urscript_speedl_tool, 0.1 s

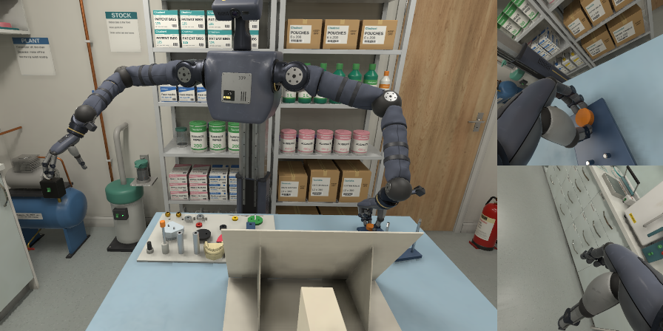R -676 430 1024, 0 100 0, -70 0 -71, 96, tips 15 -12 123, 21 106 124, 4 106 125, -13 107 122, -28 104 102. L 446 583 908, 1 100 0, 24 0 -97, 25, tips 15 -27 125, 23 -67 126, 6 -67 125, -10 -43 56, -22 -42 51. Base. Camera 615, 0 37 93, 100 -1 0

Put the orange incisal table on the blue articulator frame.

speedl(in_tool([0.000, 0.000, 0.000, 0.00, 0.00, 0.00]), a=5) # right
rq_move(0) # right
set_thumb([0.000, 0.000, 0.000]) # right
set_index([0.000, 0.000, 0.000]) # right
set_middle([0.000, 0.000, 0.000]) # right
set_ring([0.000, 0.000, 0.000]) # right
set_little([0.000, 0.000, 0.000]) # right
speedl(in_tool([0.000, 0.000, 0.000, 0.00, 0.00, 0.00]), a=5) # left
rq_move(228) # left
set_thumb([0.000, 0.000, 0.000]) # left
set_index([0.000, 0.000, 0.000]) # left
set_middle([0.000, 0.000, 0.000]) # left
set_ring([0.000, 0.000, 0.000]) # left
set_little([0.000, 0.000, 0.000]) # left
set_base([0.000, 0.000, 0.00])
